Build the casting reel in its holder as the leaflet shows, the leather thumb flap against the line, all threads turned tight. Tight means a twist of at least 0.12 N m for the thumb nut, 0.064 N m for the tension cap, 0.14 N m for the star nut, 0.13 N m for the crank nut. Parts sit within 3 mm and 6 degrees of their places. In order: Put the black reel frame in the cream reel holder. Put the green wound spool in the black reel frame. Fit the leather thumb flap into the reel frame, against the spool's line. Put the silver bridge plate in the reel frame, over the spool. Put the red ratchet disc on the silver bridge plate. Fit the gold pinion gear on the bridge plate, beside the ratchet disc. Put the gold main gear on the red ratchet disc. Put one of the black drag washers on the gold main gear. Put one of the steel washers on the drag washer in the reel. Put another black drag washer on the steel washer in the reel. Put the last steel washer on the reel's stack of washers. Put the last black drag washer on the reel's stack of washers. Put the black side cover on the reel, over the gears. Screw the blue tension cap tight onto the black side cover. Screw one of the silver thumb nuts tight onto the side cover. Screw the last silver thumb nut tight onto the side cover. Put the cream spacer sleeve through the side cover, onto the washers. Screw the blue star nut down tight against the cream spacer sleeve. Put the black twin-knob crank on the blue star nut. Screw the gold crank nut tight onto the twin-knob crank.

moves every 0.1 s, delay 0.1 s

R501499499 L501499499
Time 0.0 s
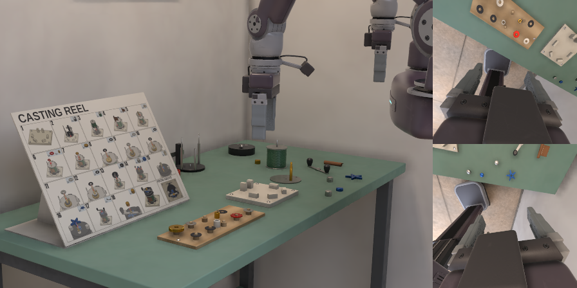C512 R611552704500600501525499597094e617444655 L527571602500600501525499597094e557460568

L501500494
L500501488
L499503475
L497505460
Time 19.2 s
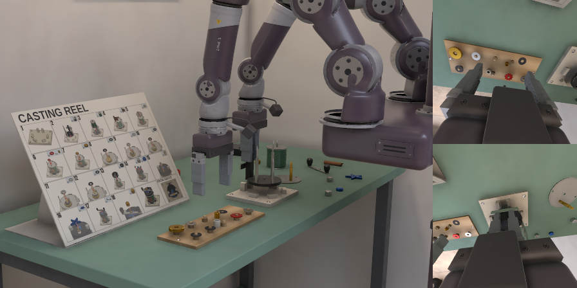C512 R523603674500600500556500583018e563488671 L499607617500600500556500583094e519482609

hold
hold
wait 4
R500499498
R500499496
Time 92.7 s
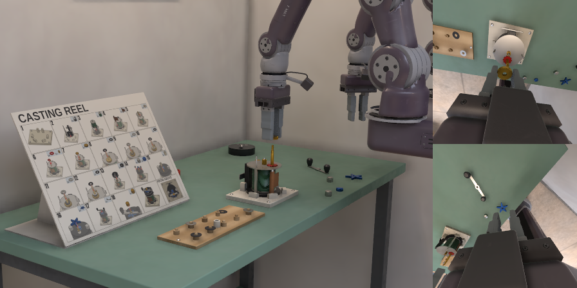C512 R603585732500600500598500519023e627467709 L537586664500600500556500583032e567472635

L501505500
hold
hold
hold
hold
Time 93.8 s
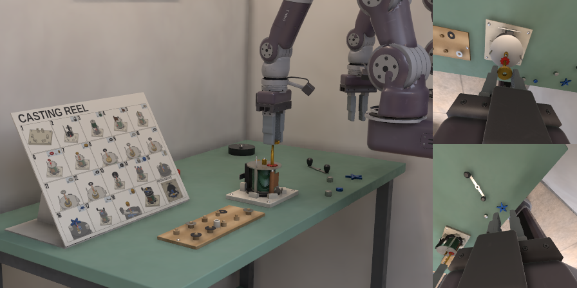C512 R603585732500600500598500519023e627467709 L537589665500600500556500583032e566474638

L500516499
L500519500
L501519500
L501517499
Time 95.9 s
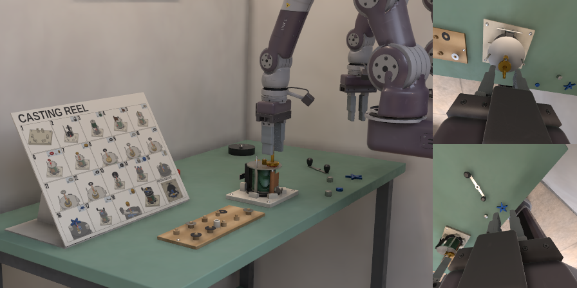C512 R603585732500600500598500519023e627466709 L537593665500600500556500583038e564476639

L480486462
L474497452
L472504446
L471507444
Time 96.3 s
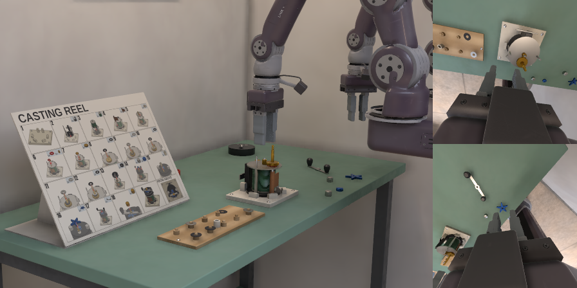C512 R604585732500600500598500519023e627467709 L530587651500600501556499583038e563472629

L472509444499500500500
L472511446
L472514446
L472516446
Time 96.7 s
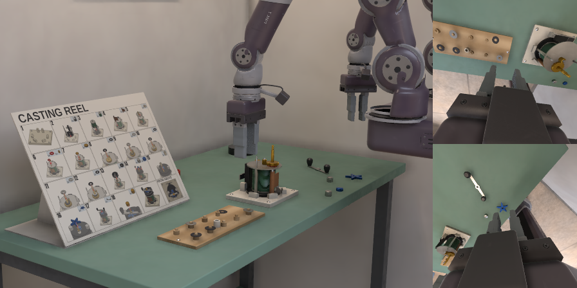C512 R603585732500600500598500519023e627467709 L517590629501600501556499583038e554475618

L473517446
L473519447
L473521448
L474522449
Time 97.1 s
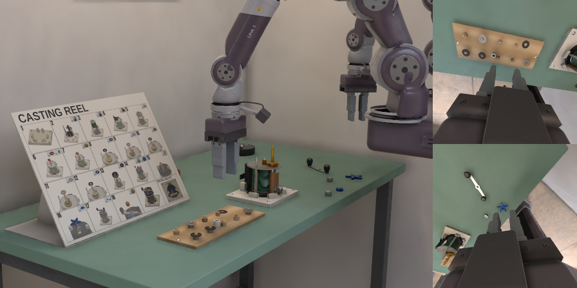C512 R603585732500600500598500519023e627467709 L505598607501600501556499583038e544482606

L476522454
L479523459
L485522469
L490521479
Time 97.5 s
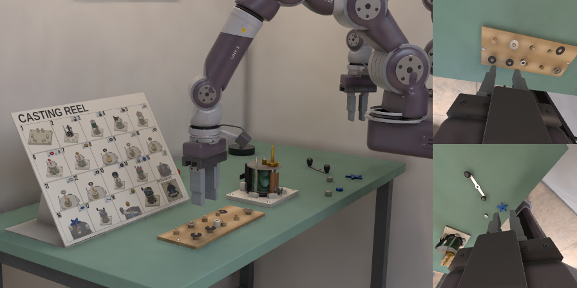C512 R603585732500600500598500519023e627466709 L495607588501600501556499583038e536493595

L495516489
L499511496
L501505499
hold
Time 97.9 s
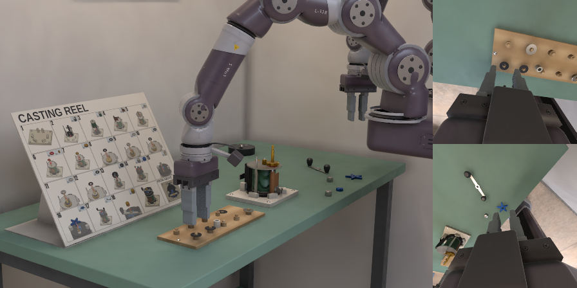C512 R603585732500600500598500519023e627466709 L492614582500600500556499583038e532500591

hold
hold
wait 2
L500504500
L500509500
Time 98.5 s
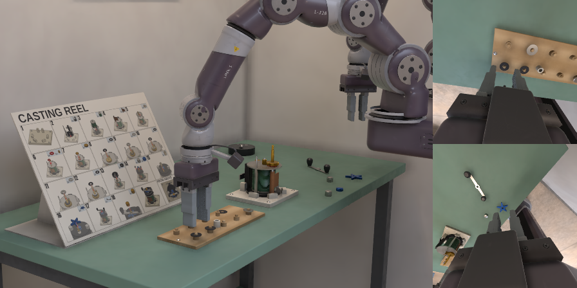C512 R603585732500600500598500519023e627467709 L492615582500600500556500583038e532501591

L500512500
L501514500
L501511500
L501508500
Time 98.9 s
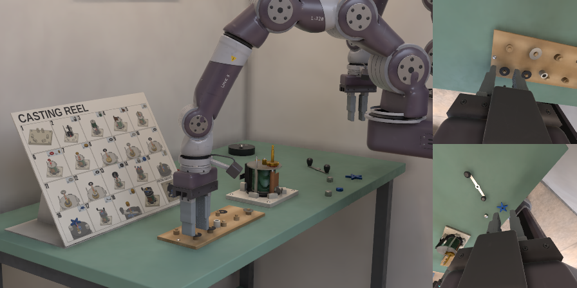C512 R603585732500600500598500519023e627467709 L492621582500600500556500583038e530505591

hold
hold
hold
L502499500500500500482
hold
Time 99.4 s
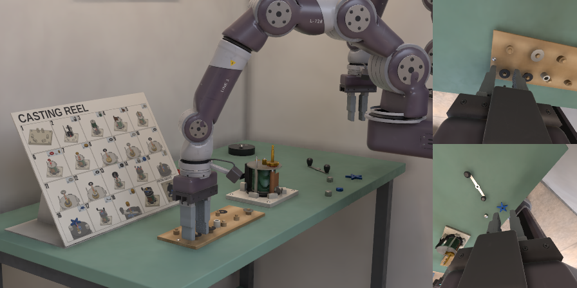C512 R603585732500600500598500519023e627466709 L491622582500600500556500583038e530506591

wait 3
L501499500500500500496
hold
hold
L501493501
L502486502
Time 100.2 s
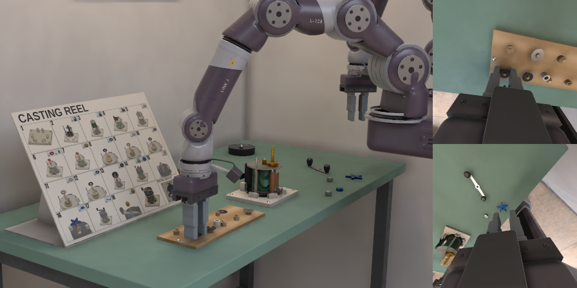C512 R603585732500600500598500519023e627467709 L492622582500600500556500583023e530507591

L506480510
L512476520
L520475534
L526476545
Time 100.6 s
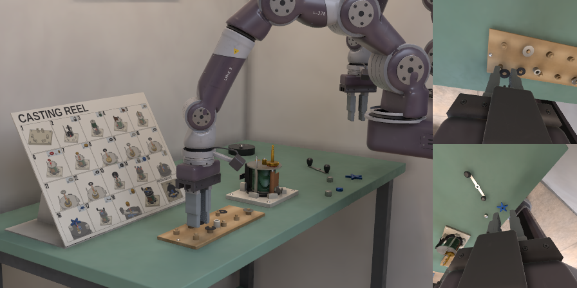C512 R603585732500600500598500519023e627467709 L494615586500600500556500583023e532500594

L528478551
L529479553
L530480553
L530480552
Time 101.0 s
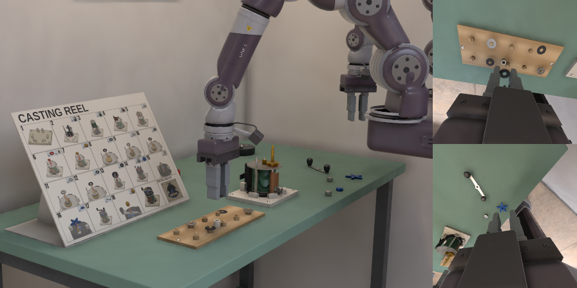C512 R603585732500600500598500519023e627467709 L504606605499600499556501583023e540488606

L529480552
L529480552
L529480552
L530479553
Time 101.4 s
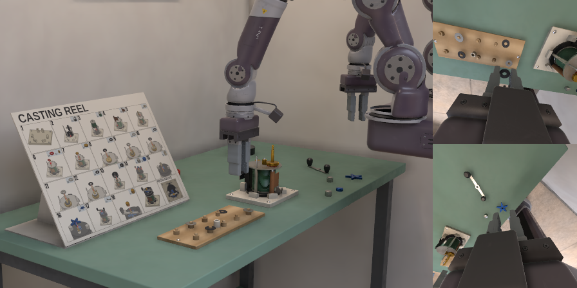C512 R603585732500600500598500519023e627467709 L516598627500600499556501583023e550479619

L530480552
L529481551
L527482548
L523485543
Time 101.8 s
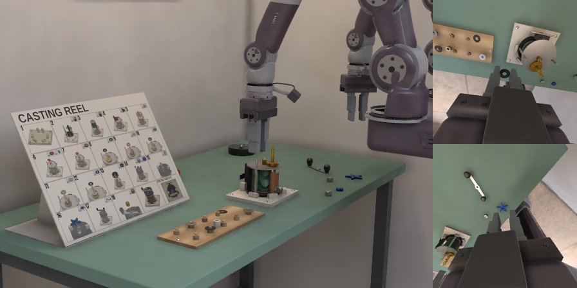C512 R603585732500600500598500519023e627467709 L528590649500600499556501583023e561474629

L519493535
L515501527
L509506515501500500500
L504507506
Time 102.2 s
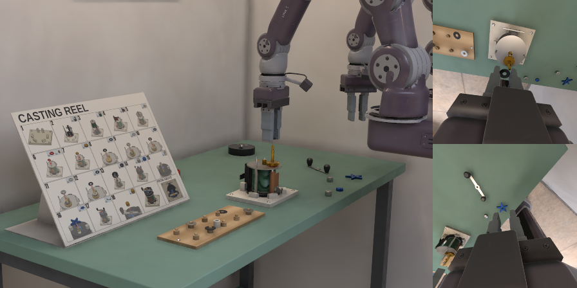C512 R603585732500600500598500519023e627467709 L536587663500600499556500583023e567473636

L502505500
L501502499
hold
hold
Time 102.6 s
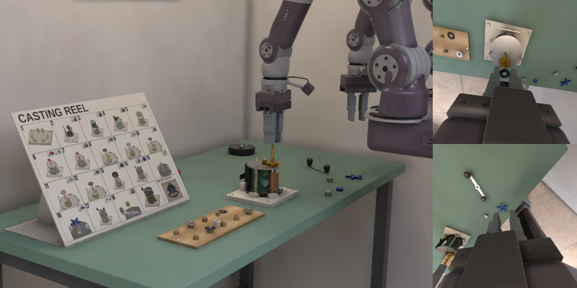C512 R603585732500600500598500519023e627466709 L537589665500600500556500583023e566474637

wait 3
L500503499
L500507498
L500512498
L501516499
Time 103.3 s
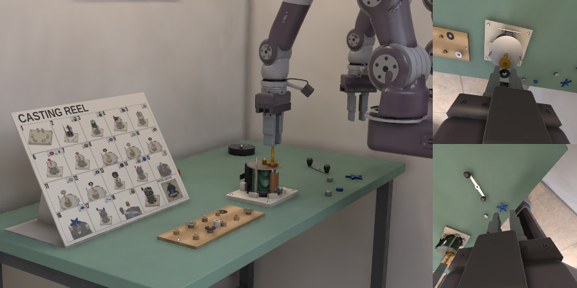C512 R603585732500600500598500519023e627467709 L537590665500600500556500583023e565475638

L501519500
L500519500
L501515499
L501510499
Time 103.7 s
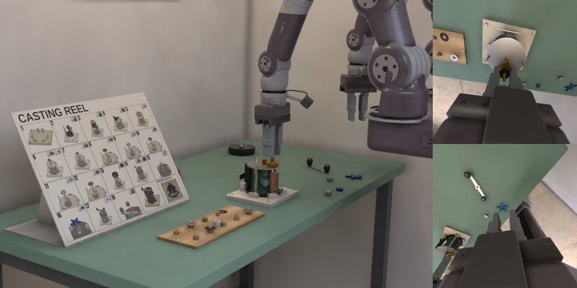C512 R603585732500600500598500519023e627466709 L537598665500600500556500583023e562480641

L501505499
L501501499
hold
hold
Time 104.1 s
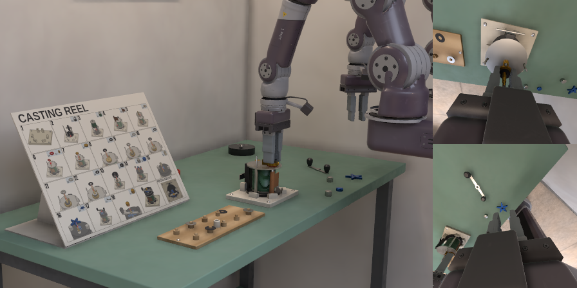C512 R603585732500600500598500519023e627466709 L537601665500600500556500583023e561482642

L500499499500500500510
L500499499500500500509
hold
hold
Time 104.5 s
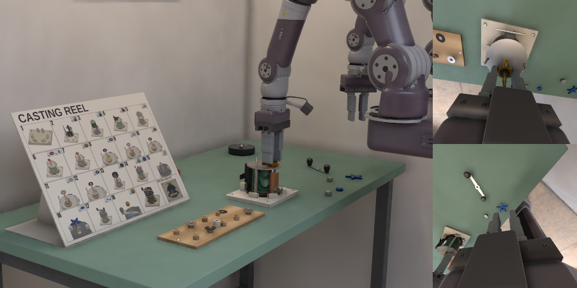C512 R603585732500600500598500519023e627466709 L537601665500600500556500583033e561482642

L501498500
L501493500
L501487499
L501476499
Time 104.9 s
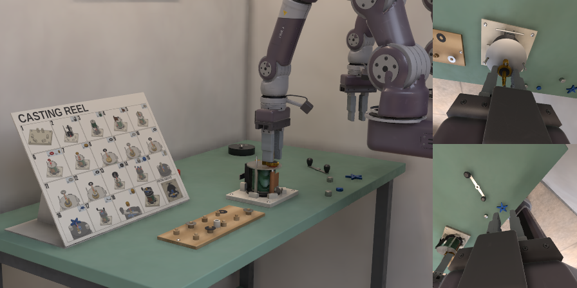C512 R603585732500600500598500519023e627466709 L537599665500600500556500583032e561481642

L499469497500500500506
L491471486
L481479473
L473491461
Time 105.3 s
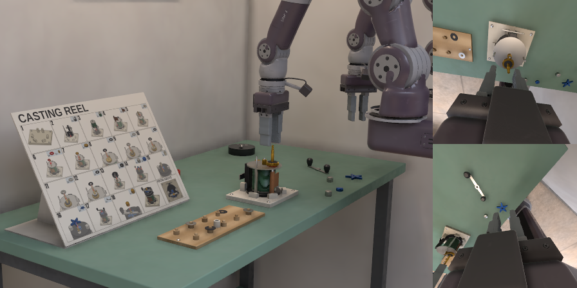C512 R604585732500600500598500519023e627466709 L534588662500600500556500583038e565474636

L467500454
L465506452
L465510451
L466513451
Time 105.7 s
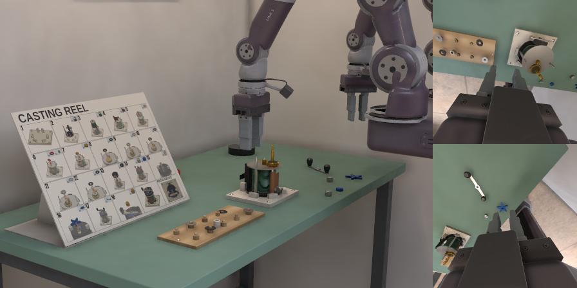C512 R603585732500600500598500519023e627467709 L521589643501600501556499583038e559474627

L466516451
L466518452
L466520453
L467522454
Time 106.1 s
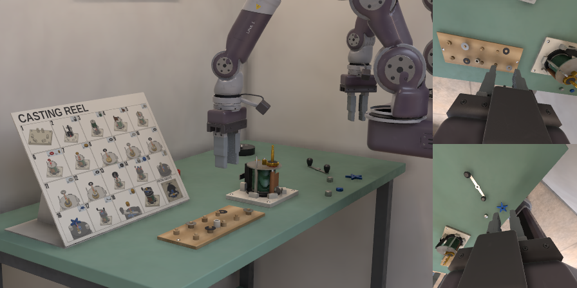C512 R603585732500600500598500519023e627466709 L506596624501600501556499583038e547480617

L468524456
L471525459
L475524464
L482523473
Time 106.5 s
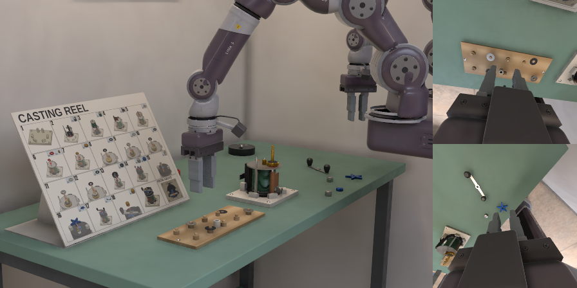C512 R603585732500600500598500519023e627466709 L493605607501600501556499583038e536491607

L489522482
L495517491
L498511497
L500505500
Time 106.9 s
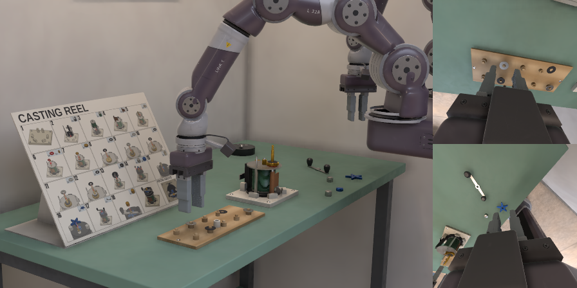C512 R603585732500600500598500519023e627466709 L488614600500600500556500583038e531500603

L501502500500500500500
hold
hold
hold
hold
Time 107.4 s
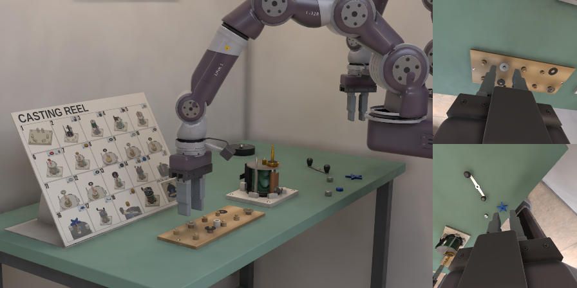C512 R603585732500600500598500519023e627466709 L488615600500600500556500583038e530502602

hold
L501503500
L501507499
L501512499
L501514500
L501511500
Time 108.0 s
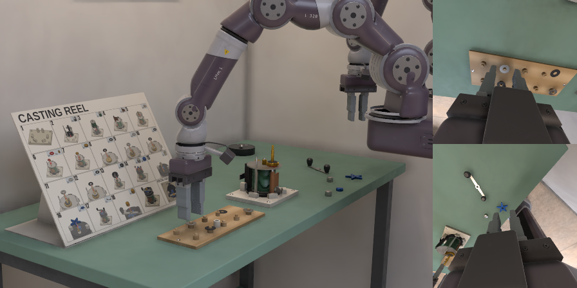C512 R603585732500600500598500519023e627466709 L488618600500600500556500583038e529504602

L502507500
hold
L501500500
hold
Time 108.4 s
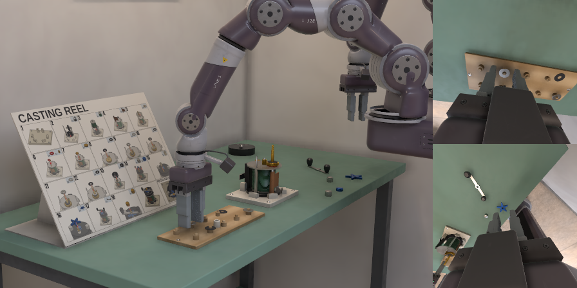C512 R603585732500600500598500519023e627466709 L488622600500600500556500583038e528507602

L501499500500500500482
hold
hold
hold
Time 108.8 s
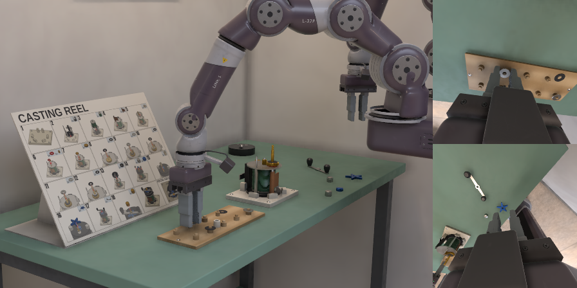C512 R603585732500600500598500519023e627466709 L488622600500600500556499583023e528507602

hold
L501499500500500500496
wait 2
L501493500
L503486502
L508479509
L514475518
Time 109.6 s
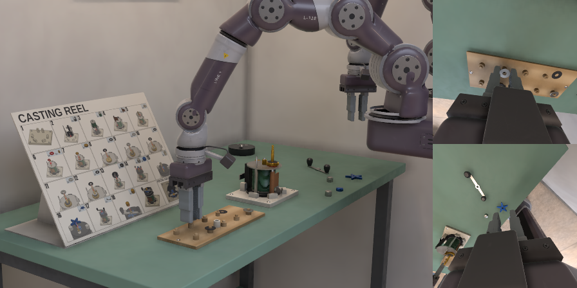C512 R603585732500600500598500519023e627466709 L489618600500600500556500583023e529505602

L523473530
L531474540
L535475545
L536476547
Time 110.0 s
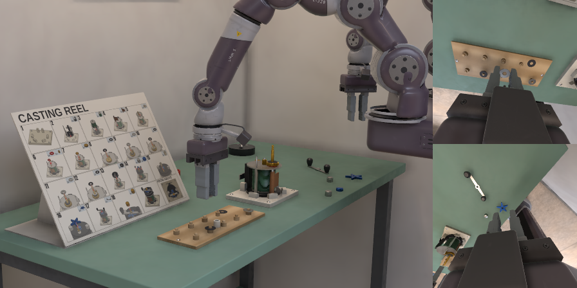C512 R603585732500600500598500519023e627466709 L499608614500600500556500583023e536493610

L536477547
L536477547
L536477546
L536477546
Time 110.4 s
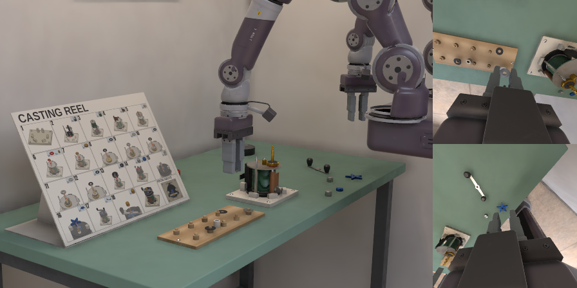C512 R603585732500600500598500519023e627467709 L513598633500600500556501583023e547482621

L536477546
L535477546
L533479543501500500500
L530483538
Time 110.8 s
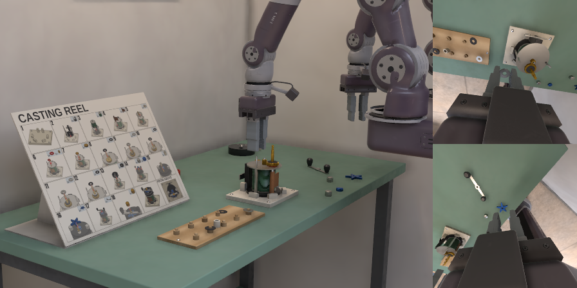C512 R603585732500600500598500519023e627467709 L528589652500600500556501583023e560475630

L524491531
L519499525
L511505515
L505507505
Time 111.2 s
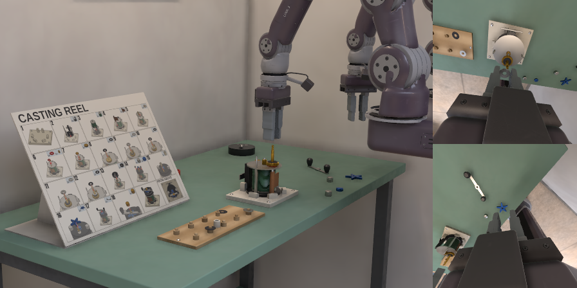C512 R603585732500600500598500519023e627467709 L537586664500600500556500583023e567473635

L501505500
L500502499500500500500
hold
hold
hold
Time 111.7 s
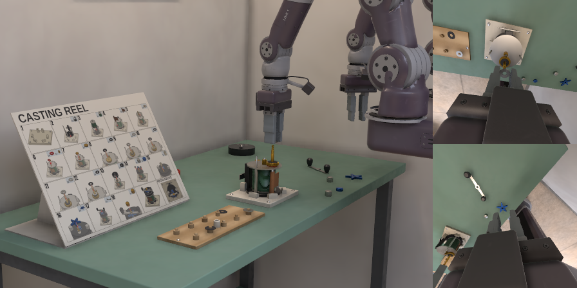C512 R603585732500600500598500519023e627466709 L537588665500600500556500583023e567474637

hold
L501499499
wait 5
L500503499
L500507499
L500512499
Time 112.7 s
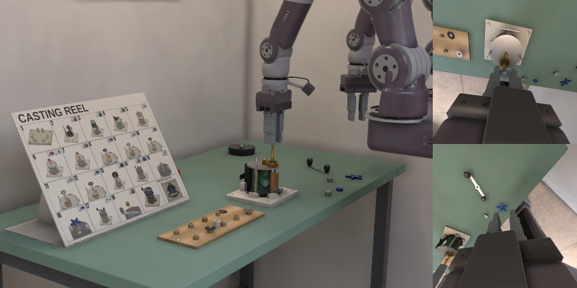C512 R603585732500600500598500519023e627467709 L537589665500600500556500583023e566474637

L500516499
L501519499
L501520499
L501516499
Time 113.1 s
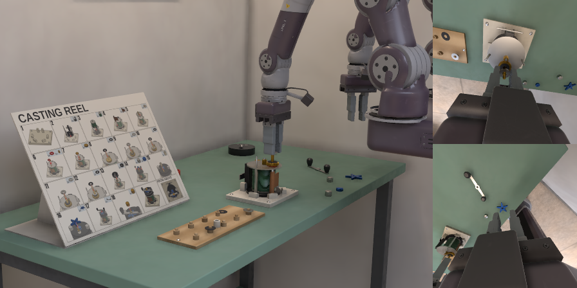C512 R603585732500600500598500519023e627467709 L537597665500600500556500583023e563478640

L501511499
hold
hold
hold
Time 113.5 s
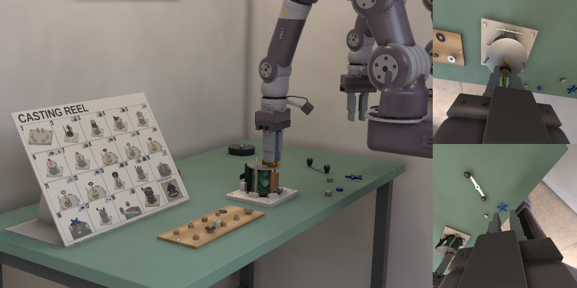C512 R603585732500600500598500519023e627466709 L537601665500600500556500583023e561482642

L501499499500500500510
L501500500500500500509
hold
hold
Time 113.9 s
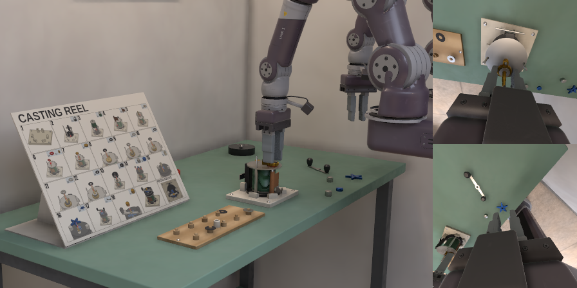C512 R603585732500600500598500519023e627466709 L537601665500600500556500583032e561482642

L500495499
L500490499
L501481499
L501471499
